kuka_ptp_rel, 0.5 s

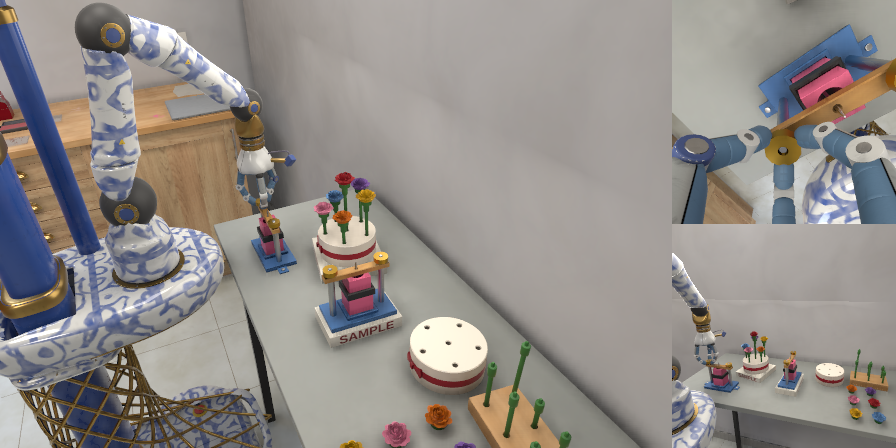R joints 11 2 23 132 -1 46 170, 360 63 131, 0 0 -100, -92 -40 0, 23, tips 0 -20 145, 17 9 145, -17 10 145. Torso joints 536. Base. Camera 77 -1016 735, 35 77 -53, 90 -44 -5

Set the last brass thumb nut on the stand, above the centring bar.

PTP_REL {A1 0.55, A2 -0.06, A3 0.53, A4 -0.01, A5 -0.04, A6 0.05, A7 -36.59}
GRIP(29.0)
SET_thumb({thumb_x 1.0, thumb_y -20.2, thumb_z 8.9})
SET_index({index_x 18.9, index_y 10.1, index_z 9.8})
SET_middle({middle_x -21.7, middle_y 16.9, middle_z 14.1})
